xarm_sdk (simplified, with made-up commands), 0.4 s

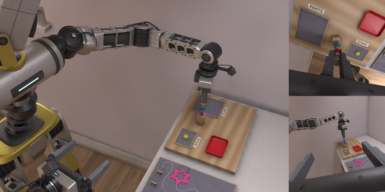R 398 -57 358, 0 100 -8, 100 1 5, 110. L 443 513 170, 0 1 -100, 35 -94 -1, 13. Base. Camera 872 -443 1118, -44 59 -68, 80 60 0
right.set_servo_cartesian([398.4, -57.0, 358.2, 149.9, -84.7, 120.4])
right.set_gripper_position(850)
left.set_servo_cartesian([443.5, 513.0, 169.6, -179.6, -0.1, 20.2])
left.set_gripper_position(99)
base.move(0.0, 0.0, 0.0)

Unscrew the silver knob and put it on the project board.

right.set_servo_cartesian([398.6, -56.8, 358.5, 149.9, -84.7, 120.4])
left.set_servo_cartesian([443.4, 513.1, 170.3, -179.8, -0.1, 48.3])
left.set_gripper_position(2)
base.move(-0.2, 0.0, 0.0)
